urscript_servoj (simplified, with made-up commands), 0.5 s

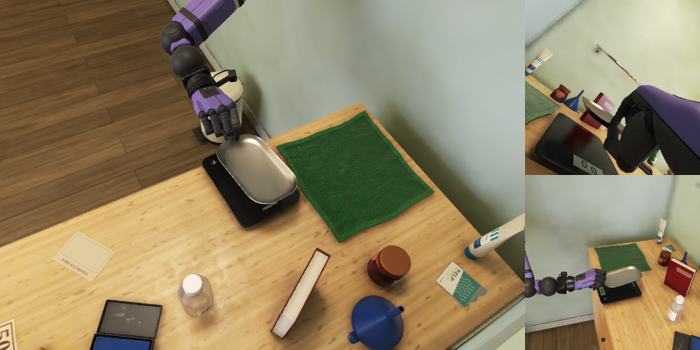R joints 75 -1 80 -72 3 -11, 379 -259 69, 80 -4 -60, 60 -3 80, 0, tips 17 41 103, 20 51 101, 7 32 70, -8 28 64, -17 31 57. Torso joints 366. Base. Camera 780 -470 673, -44 31 -84, 49 87 7
servoj([1.3114, -0.0180, 1.3876, -1.2631, 0.0583, -0.1899])
rq_move(255)
set_thumb([0.017, 0.041, 0.103])
set_index([0.020, 0.051, 0.101])
set_middle([0.007, 0.032, 0.070])
set_ring([-0.008, 0.028, 0.064])
set_little([-0.017, 0.031, 0.057])
set_torso([0.366])
set_base([0.000, 0.000, 0.0000])

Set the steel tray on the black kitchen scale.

servoj([1.3004, -0.0310, 1.4013, -1.2588, 0.0642, -0.1907])
rq_move(254)
set_thumb([0.021, 0.062, 0.085])
set_index([0.024, 0.034, 0.086])
set_ring([-0.009, 0.029, 0.063])
